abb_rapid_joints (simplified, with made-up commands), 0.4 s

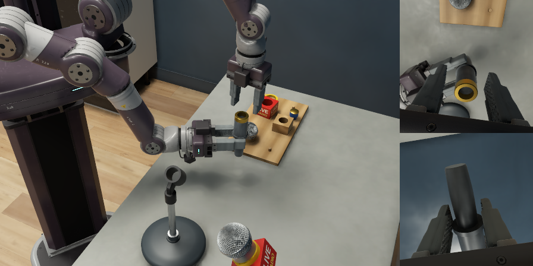R joints -63 81 23 52 0 -67 0, 366 404 135, 46 89 0, -89 46 0, 40. L joints 40 18 30 97 1 36 -102, 349 427 225, 0 -1 -100, 88 47 -1, 52. Torso joints 855. Base. Camera 1093 -115 921, -66 36 -66, 48 88 0
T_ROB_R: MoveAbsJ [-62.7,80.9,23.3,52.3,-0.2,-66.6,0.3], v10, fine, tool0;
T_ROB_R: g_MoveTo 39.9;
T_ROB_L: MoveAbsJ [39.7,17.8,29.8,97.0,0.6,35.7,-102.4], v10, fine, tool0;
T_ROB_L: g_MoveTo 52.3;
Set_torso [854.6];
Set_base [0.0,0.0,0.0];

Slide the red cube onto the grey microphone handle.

T_ROB_R: MoveAbsJ [-62.7,80.8,23.4,52.4,-0.2,-66.8,0.3], v10, fine, tool0;
T_ROB_R: g_MoveTo 29.8;
T_ROB_L: MoveAbsJ [53.2,23.9,31.2,93.1,0.3,32.3,-116.1], v300, fine, tool0;
T_ROB_L: g_MoveTo 74.4;
